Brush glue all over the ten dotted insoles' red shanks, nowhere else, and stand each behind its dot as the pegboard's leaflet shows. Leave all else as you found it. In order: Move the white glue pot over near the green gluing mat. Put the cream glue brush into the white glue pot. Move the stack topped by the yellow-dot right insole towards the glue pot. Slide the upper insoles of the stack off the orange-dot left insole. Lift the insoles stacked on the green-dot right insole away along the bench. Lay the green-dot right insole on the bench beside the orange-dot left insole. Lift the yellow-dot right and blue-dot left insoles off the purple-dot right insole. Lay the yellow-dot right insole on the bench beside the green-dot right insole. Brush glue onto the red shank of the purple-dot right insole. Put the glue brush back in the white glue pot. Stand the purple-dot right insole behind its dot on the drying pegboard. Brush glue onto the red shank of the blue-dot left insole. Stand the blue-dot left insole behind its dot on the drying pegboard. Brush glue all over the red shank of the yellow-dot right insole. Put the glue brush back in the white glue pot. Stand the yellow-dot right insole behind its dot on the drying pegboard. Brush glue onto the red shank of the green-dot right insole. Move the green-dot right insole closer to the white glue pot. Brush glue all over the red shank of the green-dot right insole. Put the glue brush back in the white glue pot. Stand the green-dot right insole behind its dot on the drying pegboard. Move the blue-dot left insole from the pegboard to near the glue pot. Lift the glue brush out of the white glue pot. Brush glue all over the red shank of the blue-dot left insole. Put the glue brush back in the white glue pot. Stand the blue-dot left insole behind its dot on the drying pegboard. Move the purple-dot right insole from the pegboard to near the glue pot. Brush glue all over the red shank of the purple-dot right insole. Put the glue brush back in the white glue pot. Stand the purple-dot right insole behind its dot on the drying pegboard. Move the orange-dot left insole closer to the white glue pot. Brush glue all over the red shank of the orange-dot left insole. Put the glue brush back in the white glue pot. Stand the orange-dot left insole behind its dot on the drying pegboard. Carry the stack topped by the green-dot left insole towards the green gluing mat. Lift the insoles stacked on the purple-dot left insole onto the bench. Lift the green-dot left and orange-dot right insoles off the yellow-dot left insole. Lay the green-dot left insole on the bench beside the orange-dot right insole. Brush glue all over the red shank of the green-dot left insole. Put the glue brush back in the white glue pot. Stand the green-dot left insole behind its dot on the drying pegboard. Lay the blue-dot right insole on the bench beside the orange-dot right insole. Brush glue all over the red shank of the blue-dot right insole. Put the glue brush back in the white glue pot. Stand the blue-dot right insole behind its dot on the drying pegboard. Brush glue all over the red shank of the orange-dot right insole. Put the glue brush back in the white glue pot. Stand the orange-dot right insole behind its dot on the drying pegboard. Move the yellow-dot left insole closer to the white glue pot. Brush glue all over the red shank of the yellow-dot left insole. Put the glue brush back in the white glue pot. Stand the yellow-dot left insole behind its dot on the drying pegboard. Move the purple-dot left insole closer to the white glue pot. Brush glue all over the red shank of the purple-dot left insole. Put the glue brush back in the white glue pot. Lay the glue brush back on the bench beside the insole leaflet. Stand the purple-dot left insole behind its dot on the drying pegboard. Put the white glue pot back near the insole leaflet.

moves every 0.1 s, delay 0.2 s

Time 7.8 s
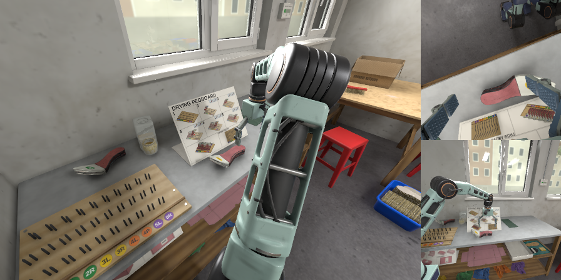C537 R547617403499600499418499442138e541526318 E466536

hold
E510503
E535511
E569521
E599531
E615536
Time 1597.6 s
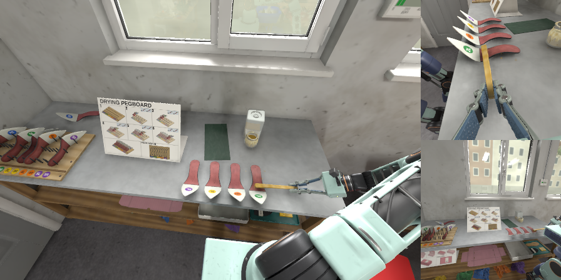C549 R598687338420558516506482598013e620573296 E506549

R499502500500500499500
R511501499
R519500498
R523500498
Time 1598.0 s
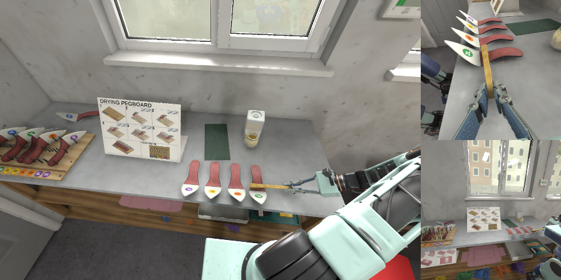C549 R594688338420558516506482598013e619570297 E506549

R521500498
R504498499
R484497501
R475498503500500499500
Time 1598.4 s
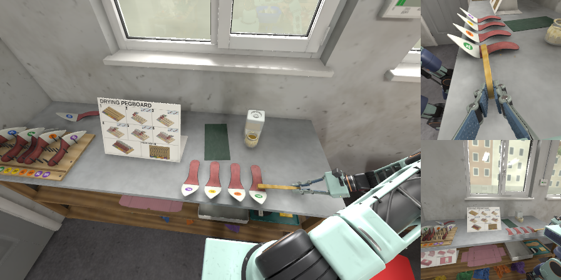C549 R602688338420558516506482598013e620574296 E506549

R477500502
R487502501
R499502501500500500500
R511501499
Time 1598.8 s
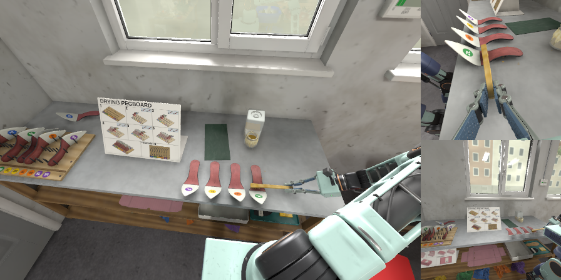C549 R593688338421559516506482598013e619569297 E506549

R519500498499500499500
R523500498
R520501498
R504499499
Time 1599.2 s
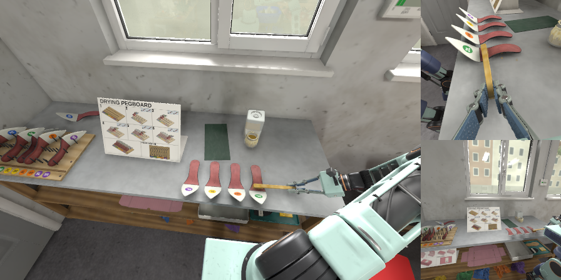C549 R599688338421560515506483598013e619570297 E506549

R485497502
R476498503
R477500502
R487501501500500499500
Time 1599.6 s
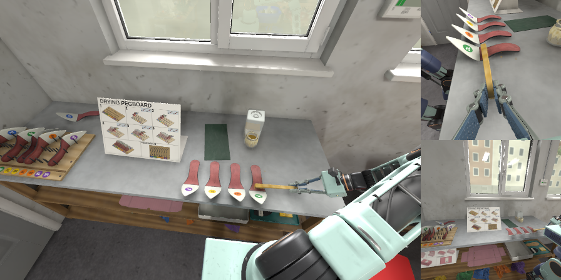C549 R598687338422560515506483598013e619571297 E506549

R499502500
R511501499
R519501498
R523500498500501499500
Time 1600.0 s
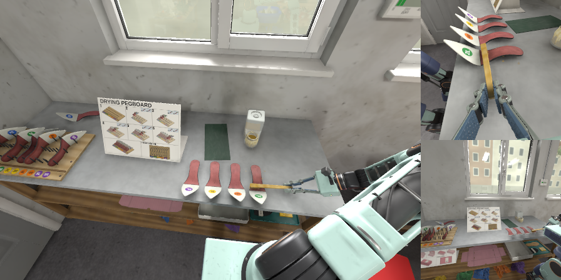C549 R594688338422561515506483598013e618568298 E506549

R521500498
R503498499
R484497501
R476498503
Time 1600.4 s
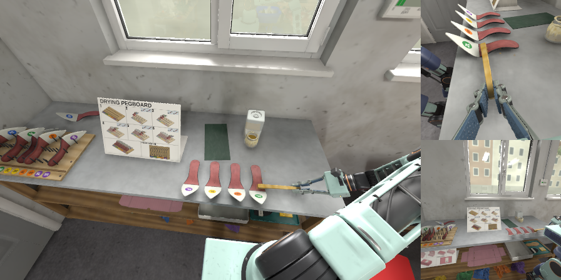C549 R603688338423562516507483598013e619571296 E506549

R477500503
R487502501
R499502500
R511501499500500499500
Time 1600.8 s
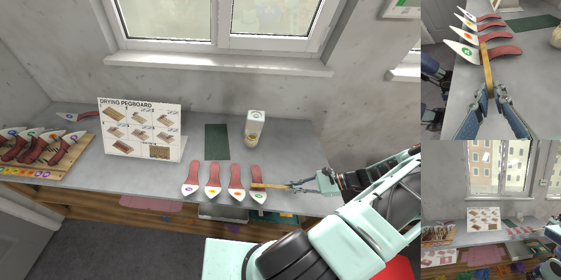C549 R593687338423562516506483598013e618567297 E506549

R519500498
R523500498
R520501498
R503499500
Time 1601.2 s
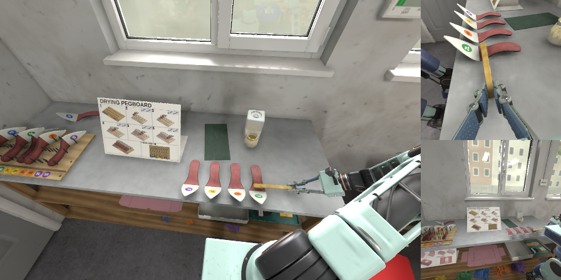C549 R599688338424562516506483598013e618568297 E506549

R485496501
R476497502
R477500503
R486502502500500500500
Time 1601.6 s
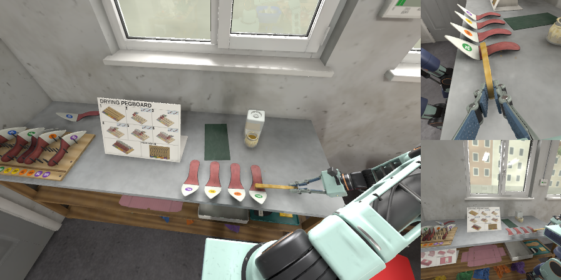C549 R598687338424563516506483598013e618568297 E506549

R499502500500500499500
R511501498
R520501498
R523501498
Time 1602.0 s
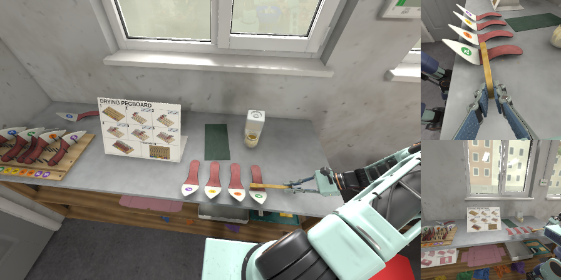C549 R594688338424563516506482598013e617566298 E506549

R520500498500500499500
R503498500
R485496502
R476498502
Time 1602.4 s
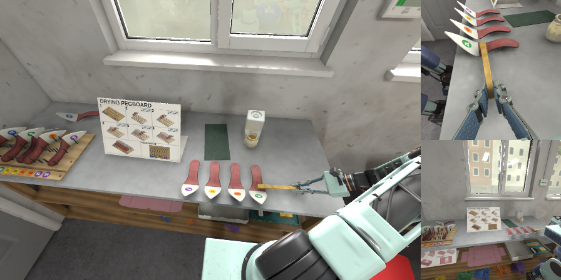C549 R602688338425564516506482598013e618569297 E506549

R476500502
R487502502
R499502500500500500500
R511502498
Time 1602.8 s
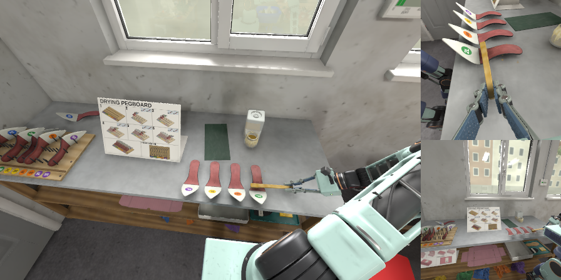C549 R593687338425564516506482598013e616565298 E506549

R519501498500501499500
R521500498
R519499498
R511500499
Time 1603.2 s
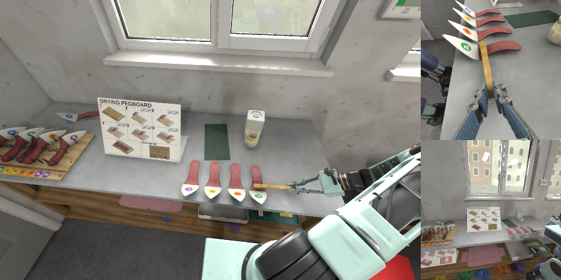C549 R599688338426565517507482598013e617566297 E506549

R504500500
hold
R500500500
R498500500
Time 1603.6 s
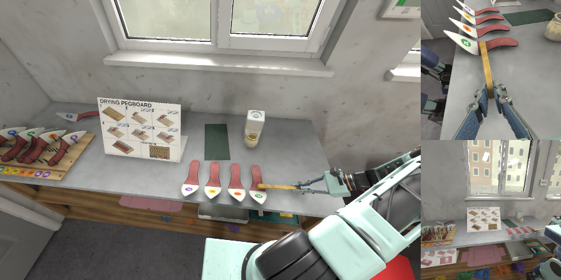C549 R603688338426565517507482598013e618568297 E506549

R492498501500499500500
R484497502
R478499502
R478500502
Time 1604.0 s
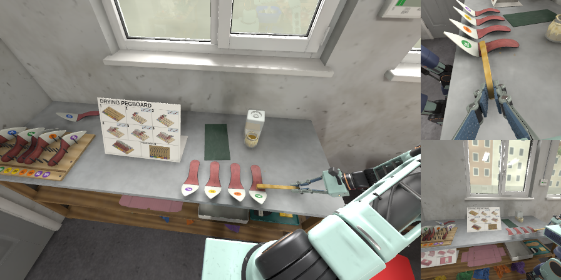C549 R601687338426565516506482598013e618567297 E506549

R488501501
R499502500500500499500
R511501499
R519500498
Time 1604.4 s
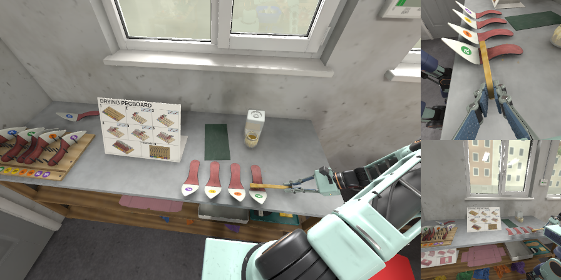C549 R593687338426565516506482598013e616564298 E506549

R523500497
R521500498
R503499500
R485497501500500499500
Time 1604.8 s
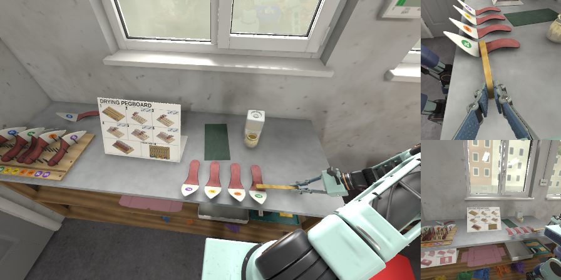C549 R602688338426566516506482598013e617566297 E506549

R475498502
R477500502
R487502502
R499502501500500500500
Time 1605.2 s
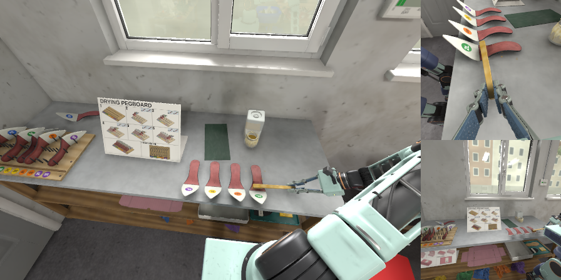C549 R596687338427566516506482598013e616563298 E506549

R511501499
R519500498500500499500
R523500498
R521500498
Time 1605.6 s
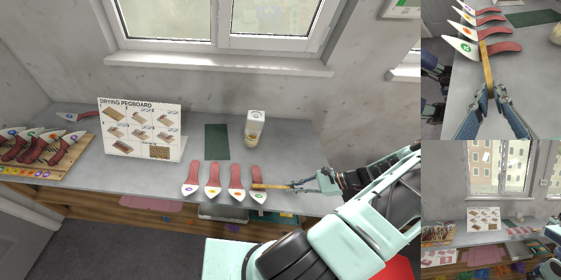C549 R597688338427567516505482598013e616564298 E506549

R503499499
R485497501
R475497503
R476500502
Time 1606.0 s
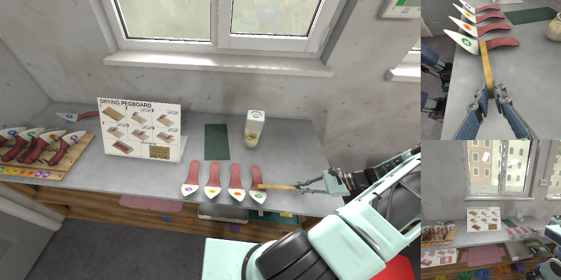C549 R601687338427567516505482598013e617565297 E506549

R487502501500500499500
R499502500
R511501500
R519501499
